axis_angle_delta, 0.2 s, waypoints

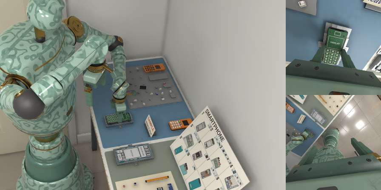R 348 -138 510, 0 0 -100, 0 -100 0, 110. L 322 195 36, 0 -1 -100, 56 -83 1, 51. Base. Camera 761 -1052 1465, -18 70 -69, 95 31 7

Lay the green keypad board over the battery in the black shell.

right position: 0.0 0.0 0.0
left position: 0.0 0.0 -0.2; gripper: 4.7
base: 0.0 0.0 0.0
